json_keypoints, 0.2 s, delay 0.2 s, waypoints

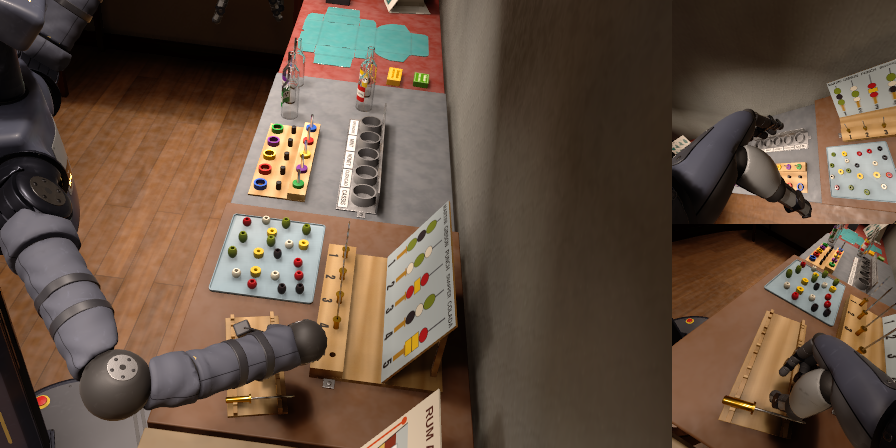R 420 -360 933, -30 3 -95, 31 95 -7, 11, tips 15 28 124, 15 66 125, 6 43 74, -10 41 65, -21 39 59. L 491 54 1453, 0 0 -100, -100 0 0, 96, tips 15 12 123, 21 -106 124, 4 -106 125, -13 -107 122, -28 -104 102. Base. Camera 195 -1145 1977, 31 71 -64, 94 -33 9
{"right": {"points": [456.3, -363.5, 1047.1, 415.2, -374.8, 933.8, 424.9, -345.2, 931.7], "thumb": [15.2, 28.2, 124.2], "index": [15.2, 65.7, 125.4], "middle": [6.2, 43.1, 73.9], "ring": [-10.0, 40.6, 65.4], "little": [-21.4, 38.8, 59.3]}, "left": {"points": [491.0, 54.0, 1572.9, 433.0, 53.9, 1453.0, 549.0, 53.9, 1452.9], "thumb": [15.0, 12.0, 123.1], "index": [21.1, -105.6, 124.2], "middle": [4.0, -106.2, 125.3], "ring": [-12.5, -106.9, 121.5], "little": [-28.1, -104.4, 102.2]}, "base": [0.0, 0.0, 0.000]}

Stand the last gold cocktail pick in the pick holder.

{"right": {"points": [448.1, -399.1, 1020.6, 382.6, -402.2, 918.9, 389.3, -372.1, 918.3], "thumb": [14.4, 28.7, 124.2], "index": [14.7, 65.3, 125.3], "middle": [6.1, 43.2, 74.1], "ring": [-10.1, 40.6, 65.6], "little": [-21.0, 38.6, 57.7]}, "left": {"points": [490.7, 54.6, 1573.0, 432.7, 54.5, 1453.0, 548.7, 54.6, 1452.9]}, "base": [-0.1, 0.0, 0.000]}
